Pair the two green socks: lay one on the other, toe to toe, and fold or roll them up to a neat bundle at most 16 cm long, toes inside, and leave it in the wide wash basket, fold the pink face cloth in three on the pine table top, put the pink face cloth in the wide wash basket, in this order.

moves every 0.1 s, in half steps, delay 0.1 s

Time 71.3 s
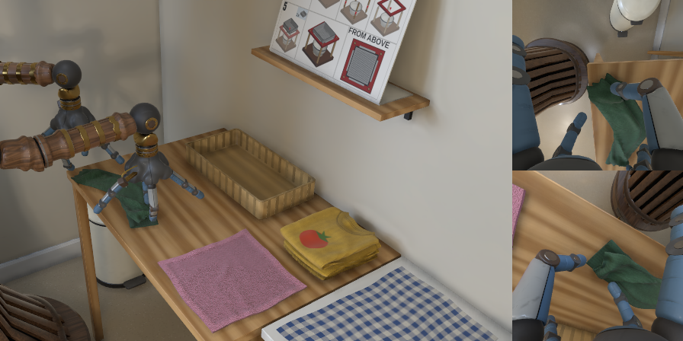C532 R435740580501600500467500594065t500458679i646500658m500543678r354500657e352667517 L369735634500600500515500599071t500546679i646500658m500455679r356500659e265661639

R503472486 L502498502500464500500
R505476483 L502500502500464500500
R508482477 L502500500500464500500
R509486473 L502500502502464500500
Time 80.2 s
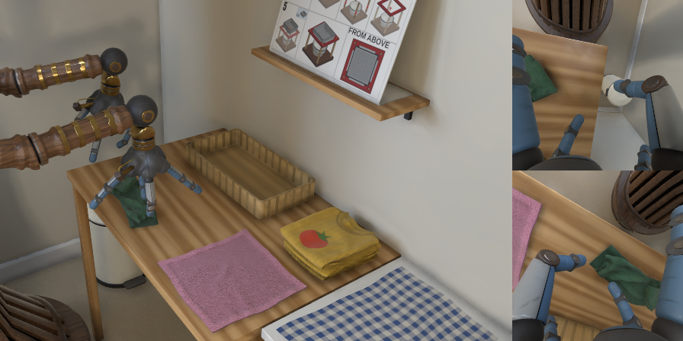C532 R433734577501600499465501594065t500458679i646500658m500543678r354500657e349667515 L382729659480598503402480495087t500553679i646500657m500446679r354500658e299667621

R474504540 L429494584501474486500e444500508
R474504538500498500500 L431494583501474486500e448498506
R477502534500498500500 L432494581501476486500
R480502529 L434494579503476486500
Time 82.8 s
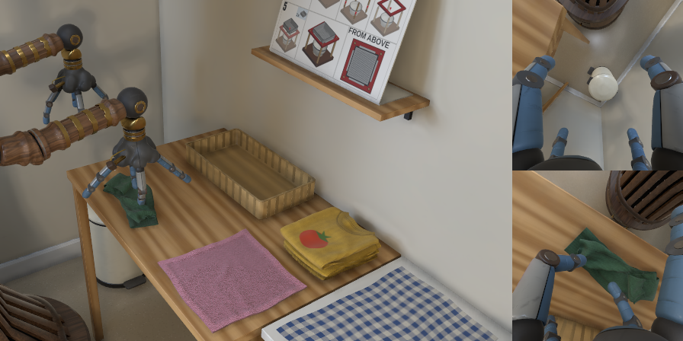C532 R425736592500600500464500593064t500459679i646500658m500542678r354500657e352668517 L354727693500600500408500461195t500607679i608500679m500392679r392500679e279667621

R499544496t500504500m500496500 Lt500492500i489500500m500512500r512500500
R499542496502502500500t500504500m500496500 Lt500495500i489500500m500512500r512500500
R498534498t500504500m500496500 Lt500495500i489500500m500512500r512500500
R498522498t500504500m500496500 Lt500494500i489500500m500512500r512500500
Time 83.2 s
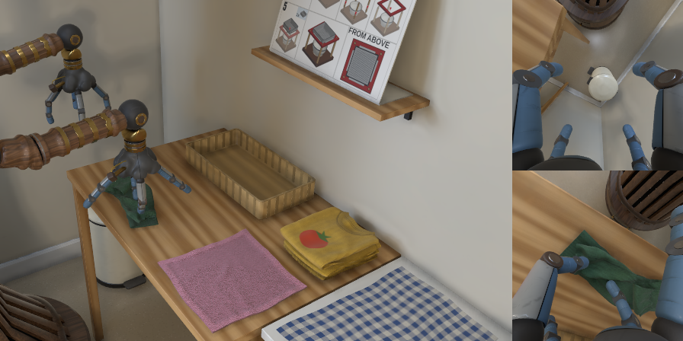C532 R425745591500600500465500594053t500465679i646500658m500537679r354500657e352668517 L354727693500600500408500461166t500594679i592500679m500408679r409500679e279667621

R498512498t500504500m500496500 Lt500493500i488500500m500512500r512500500
R498506500t500504500m500496500 Lt500492500i488500500m500512500r512500500
R495504503t500504500m500496500 Lt500491500i488500500m500512500r512500500
R495504505t500504500m500496500 Lt500491500i488500500m500512500r512500500
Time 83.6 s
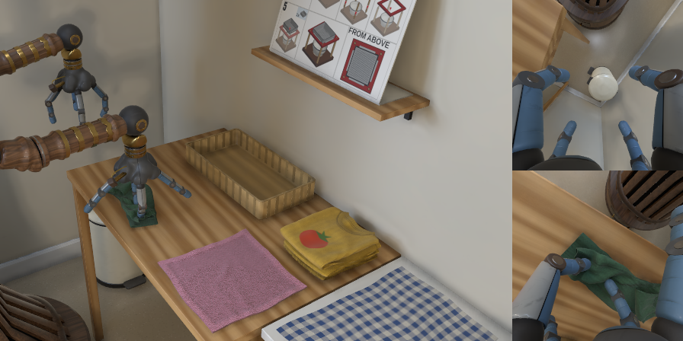C532 R425748591500600500465500594043t500470678i646500658m500532678r354500657e352668517 L354727693501600500408500461143t500586679i578500679m500423679r424500679e279667621

R495504507t500504501m500496501 Lt500491500i488500500m500512500r512500500
R495504507t500503501m500496501 Lt500491500i488500500m500512500r512500500
R495504507t500504501m500497501 Lt500491500i488500500m500512500r512500500
R495504505t500505500m500496500 Lt500489500i495500500m500505500r505500500
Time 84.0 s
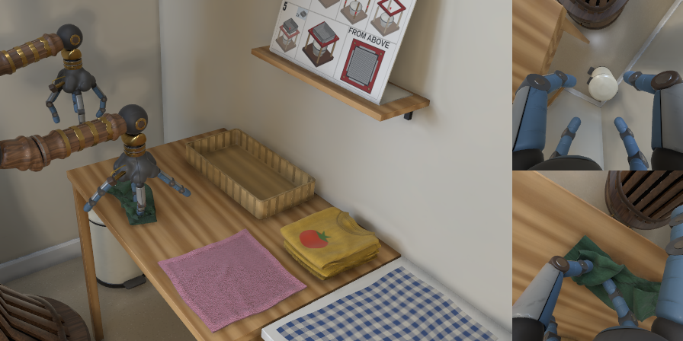C532 R424748593500600500465500594031t500475679i646500658m500526678r354500657e353668517 L354727693500600500408500461116t500574679i563500679m500438679r438500679e279667621

R495504505t500505500m500496501 Lt500488500i495500500m500505500r505500500
R495504507t500505500m500497501 Lt500488500i496500500m500503500
R495504507t500504501m500496501 Lt500497499i495500499m500505499r505500499
R495504507t500504500m500496500 Lt500488497i479500495m500521495r520500495
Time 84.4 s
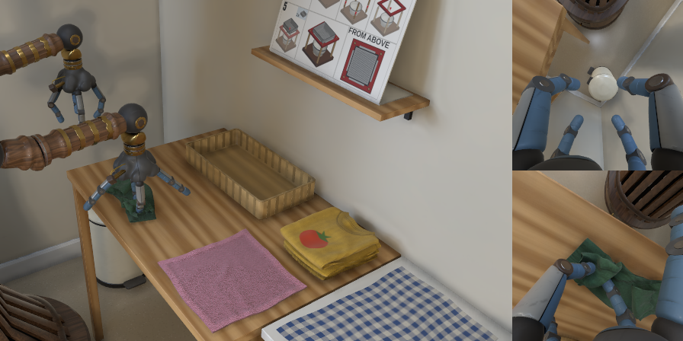C532 R423748594500600500465500594019t500481679i646500658m500520678r354500657e353668518 L354727693500600500408500461094t500559679i556500679m500445679r445500679e279667621

R495504507t500505500m499496501 Lt500495500i499500500m500501500r500500501
R495504505t500505500m499496501 Lt500490499i490500498m500509498r509500498
Rt500500501m499496500 Lt500502501i509500502m500490502r490500502
Rt500499500m500495500 Lr493500501
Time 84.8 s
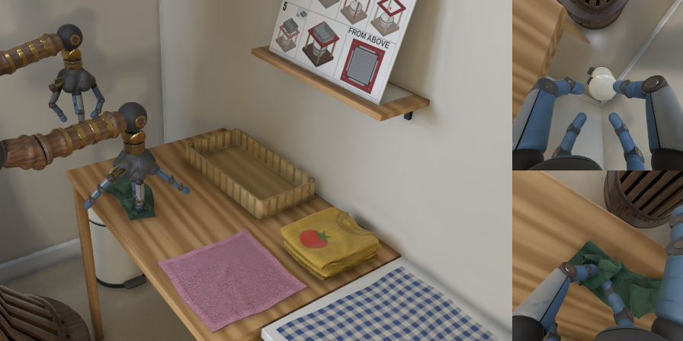C532 R423748596500600500465500594008t500486679i646500658m500514679r354500657e354668518 L354727693500600500408500461077t500551678i546500678m500454677r454500678e279667621

Rm500495500 Lt500504501
Rm500494500
Rt500508496i499500501m500490494r501500501
R494496499500498500500t500521488i495500505m500474481r504500503
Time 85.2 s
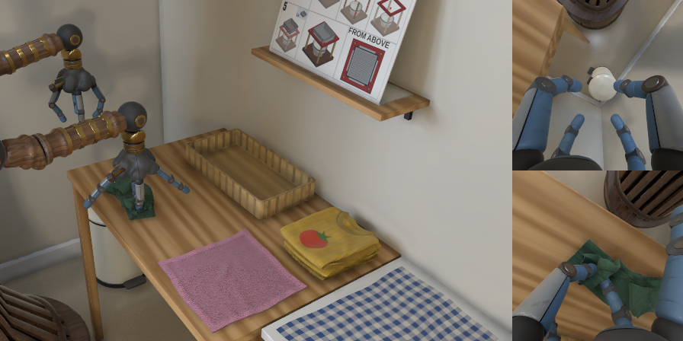C532 R423748596500600500465500594007t500484680i646500658m500511680r354500657e354668518 L354727693501600500408500461086t500553679i552500679m500447679r447500679e279667621

R489480504500494500500t500532479i492500506m500461467r508500506
R483456513500486500500t500533476i492500506m500458463r508500506
R478432520500480500500t500532477i492500506r508500506
R472432527498476500500i492500505r508500506
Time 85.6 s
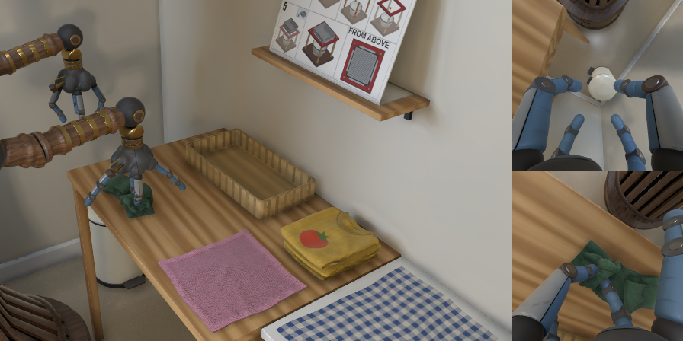C532 R421743598500600500460500592003t500487679i638500664m500510679r361500663e354668518 L354727693500600500408500461086t500553679i553500679m500447679r447500679e279667621

R468446529496472499500i492500505r508500505
R465462532496466499500i492500505r508500505
R467472534496464497500i492500505r508500505
R465482536496466497500i492500505r508500505
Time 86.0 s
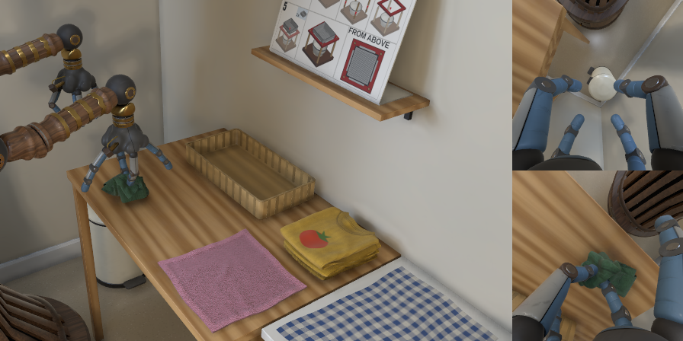C532 R414731604502600498442502581003t500487679i629500670m499510679r371500670e355668519 L354727693500600500408500461086t500553679i553500679m500447679r447500679e279667621

R463490534495466495500i491500504r509500505
R463498534495466495500i492500504r507500504
R463506536495466493500i494500503r505500502
R463514534497466493500r504500501
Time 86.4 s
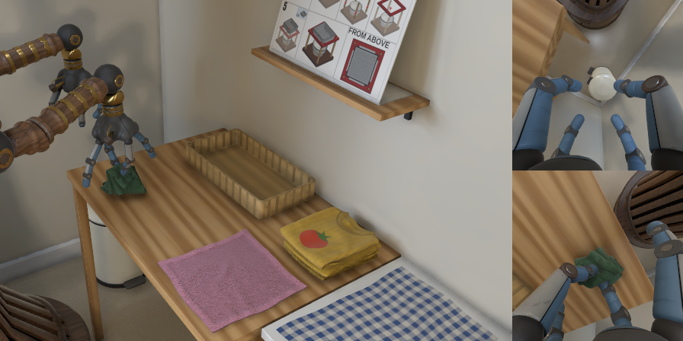C532 R407729612506600495423508563003t500487679i618500675m498510678r380500676e358667522 L354727693500600500408500461086t500553679i553500679m500447679r447500679e279667621

R466518530497466493500
R470522527497470493500
R473530525497476495500
R475534522499480496500
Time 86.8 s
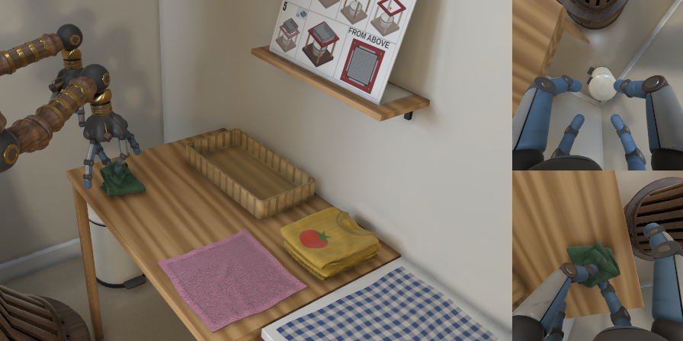C532 R400733620513599494410514541003t500487679i615500677m497510678r385500677e360667524 L354727693500600500408500461086t500553679i553500679m500447679r447500679e279667621

R481534517499482496500
R486524510501488496500m504459464
R493510503
hold
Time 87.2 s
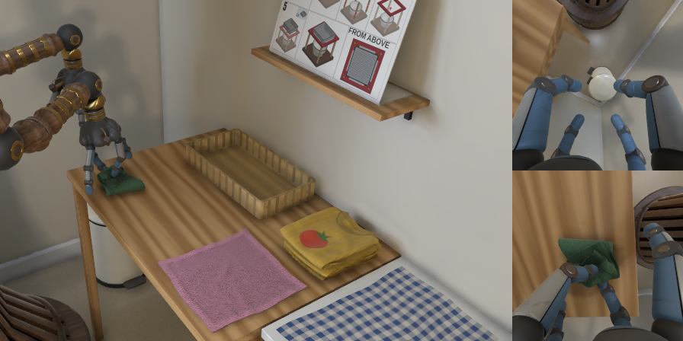C532 R396740624517598494406518529002t500487679i615500677m496509678r385500677e361667526 L354727693500600500408500461086t500553679i553500679m500447679r447500679e279667621

hold
hold
hold
hold
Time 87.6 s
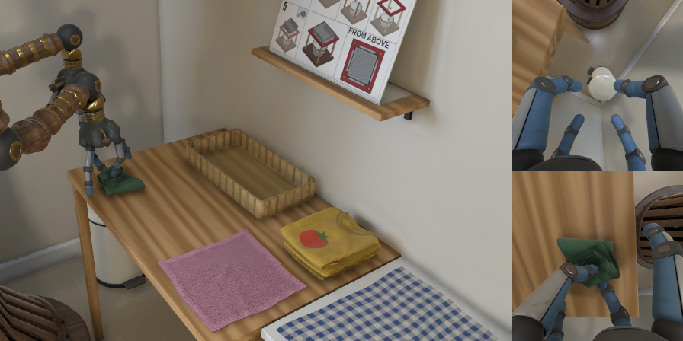C532 R396740624517598495406518529002t500487679i615500677m496509678r385500677e361667526 L354727693500600500408500461086t500553679i553500679m500447679r447500679e279667621

R500498498
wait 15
R498494498m504459465
R496488497t500515488i507500497m504477480r493500497
R496488497t500479500i519500490m504518499r481500490
R496490499t500448502i522500487m504553502r476500486
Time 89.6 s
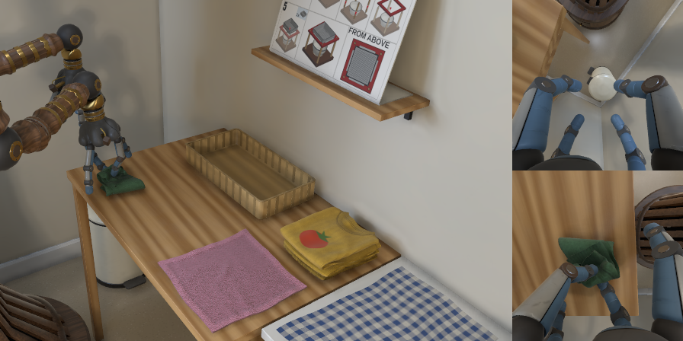C532 R396739624517598495406517529003t500487679i617500677m496509678r383500676e360667526 L354727693500600500408500461086t500553679i553500679m500447679r447500679e279667621

R496490499t500451502i516500489m503555504r481500487
R498488500t500468499i512500491m501546501r487500489 L501498496
R496474499t500486498i510500492m500521499 L504498489
R501460494 L510498478
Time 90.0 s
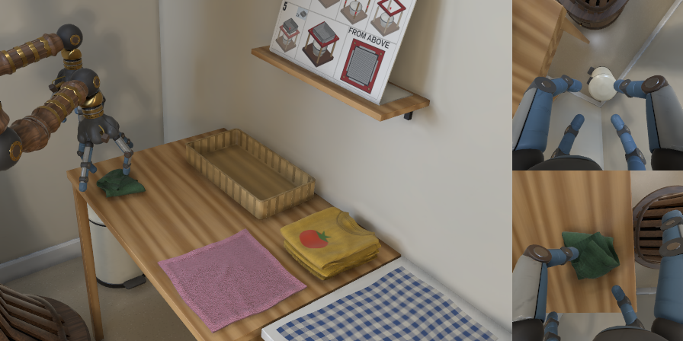C532 R395737624517598495406518529105t500437679i640500663m500561679r359500661e360667526 L354727693501600500408500461086t500553679i553500679m500447679r447500679e279667621

R521458477502510500500t500497500r498500499 L519498465498500498500
R543466457502522502500 L525498452499498496500
R562480441504530503500 L531498443499498494500
R574492431504536503500 L536496438497498493500
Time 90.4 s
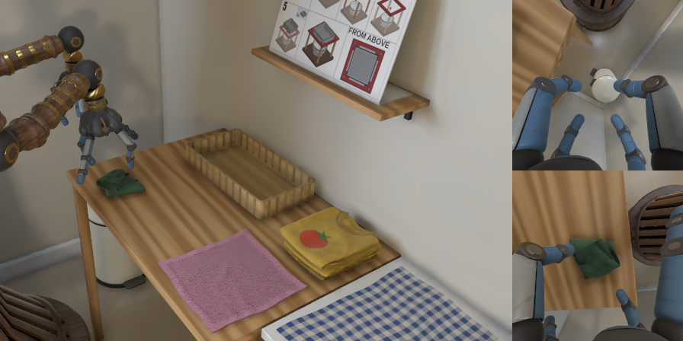C532 R399729620516599495408516536120t500430679i646500658m500570679r353500657e359667524 L358727687502600499408502460086t500553679i553500679m500447679r447500679e277666620

R577496427504538503500 L537498436497498493500
R577498429504538503500 L536498438497498493500
R577498429502536500500 L536498438497498493500
R577498429502536500500 L537498436497498493500
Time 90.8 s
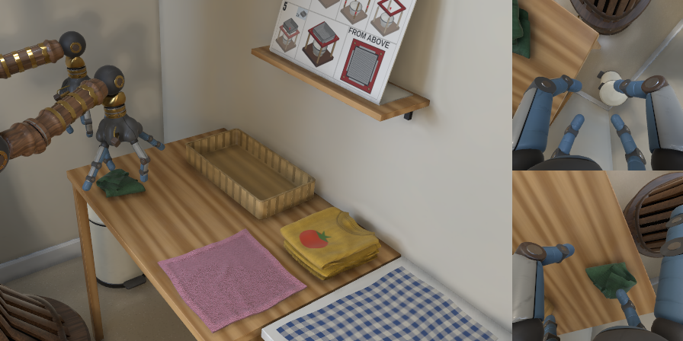C532 R416728605511599495422512561120t500430679i646500658m500570679r354500658e355668519 L366727673507600498409505458086t500553679i553500679m500447679r447500679e274666619

R577496429504538503500 L537498436498498491500
R579496427504536503500 L537498436498498491500
R579496427504536501500 L537498436495498493500e497500506
R577498429504536501500 L536498438495500493500
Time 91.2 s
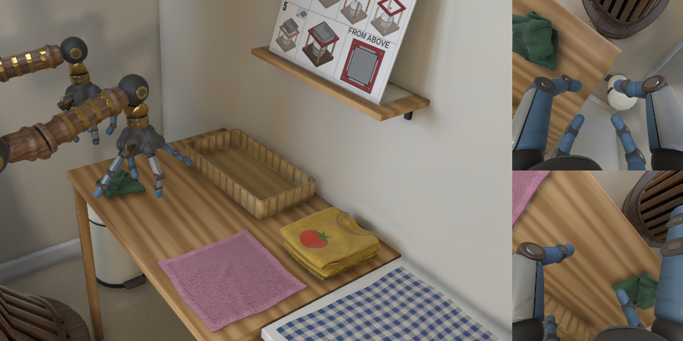C532 R433727590508600495441509580120t500430679i646500658m500570679r354500658e356668518 L375727660512599497410509457086t500553679i553500679m500447679r447500679e272665618

R577498429502538502500 L536498438497500493500
R574496431502538502500 L536498438497498493500
R577496429504536501500 L537498436497498493500
R577498429504536501500 L535500435497498493500
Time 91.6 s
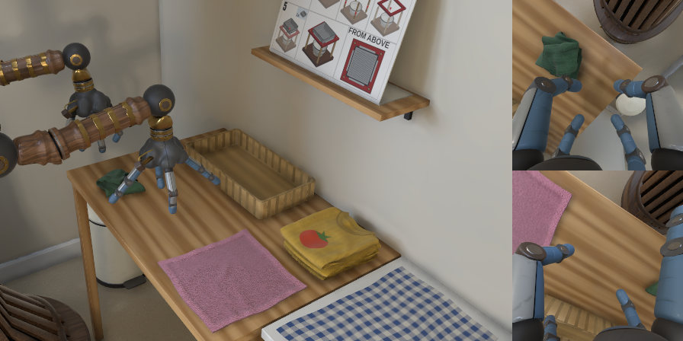C532 R450727575504600496466506594120t500430679i646500658m500570679r354500658e361668519 L384727646516599495411512455086t500553679i553500679m500447679r447500679e273666619

R577496429504536503500 L534500437498498491500
R575494429504536503500 L534498439498498491500
R574496433504536501500 L530498447497498493500
R567496437502534500500 L525498454
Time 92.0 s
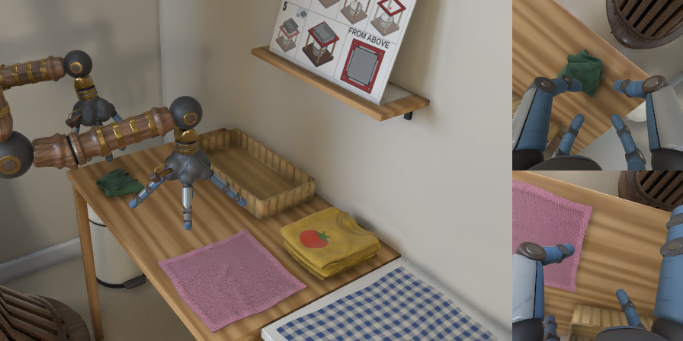C532 R467726559501600498493502600120t500430679i646500658m500570679r354500658e371667520 L392727632521597494413516454086t500553679i553500679m500447679r447500679e274666619

R552496451502526500500e544492492 L519498465499500496500
R535496466502516500500 L513498476499500496500
R518498481500508500500
R503498496 L498498498
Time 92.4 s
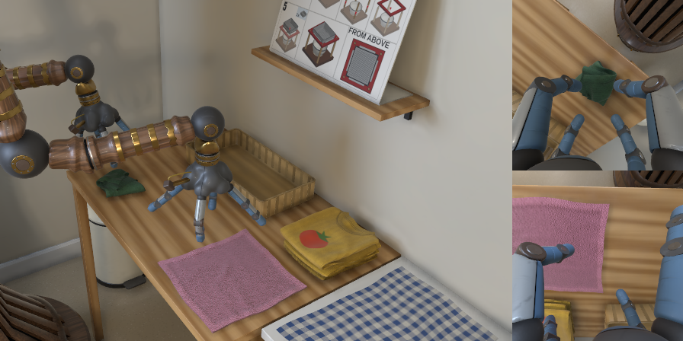C532 R479726548500600500513500599120t500430679i646500658m500570679r354500658e379665519 L397727624524597493414518453086t500553679i553500679m500447679r447500679e276666618

hold
hold
hold
R498498500
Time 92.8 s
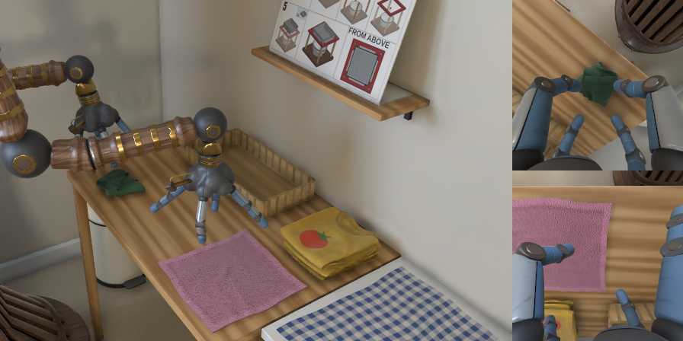C532 R480726548500600500514500599120t500430679i646500658m500570679r354500658e380665519 L397727624524597493414518453086t500553679i553500679m500447679r447500679e276666618

hold
R496498501
hold
hold
hold
